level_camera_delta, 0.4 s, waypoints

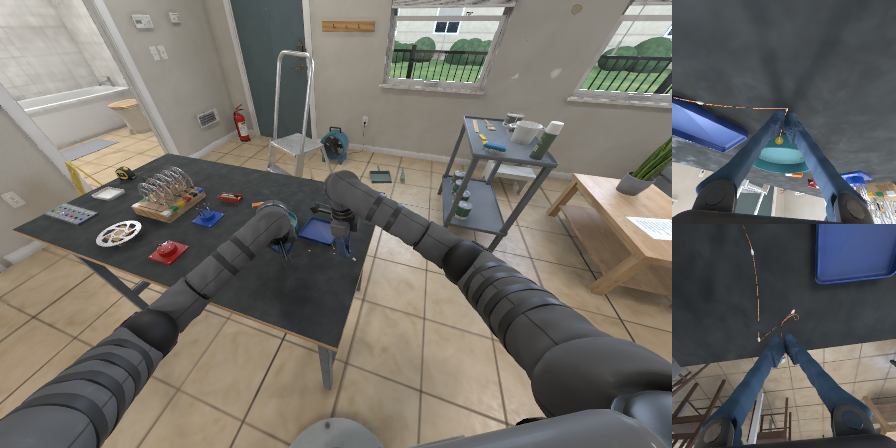R 29 566 481, 6 100 -2, 31 0 95, 0. L -186 609 528, -10 92 38, -97 0 -25, 0. Camera 633, 0 67 74, 100 0 0

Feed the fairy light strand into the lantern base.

R486501514500509500500 L487500525501517500501
